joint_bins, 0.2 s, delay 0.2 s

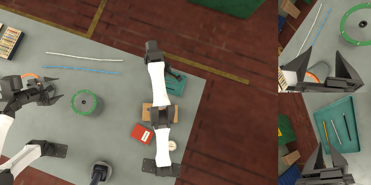R joints 15 59 36 81 111 -58, 555 -268 57, 15 -33 -93, -93 27 -25, 22. L joints -9 -20 123 48 66 102, 365 239 176, 50 -33 -80, -86 -33 -40, 75. Camera 245 -153 997, 19 3 -98, 16 -99 0

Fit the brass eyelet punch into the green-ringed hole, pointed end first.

128 129 127 129 128 127 75 128 128 128 128 128 128 255
